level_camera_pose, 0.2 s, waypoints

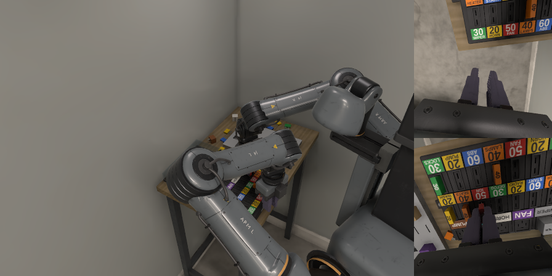R 98 863 836, 0 100 0, -56 0 -83, 8. L 151 826 640, 0 100 0, 79 0 61, 19. Base. Camera 948, -4 64 77, 100 7 0
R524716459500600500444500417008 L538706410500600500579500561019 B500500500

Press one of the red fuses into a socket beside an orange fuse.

R524717459500600500445500417000
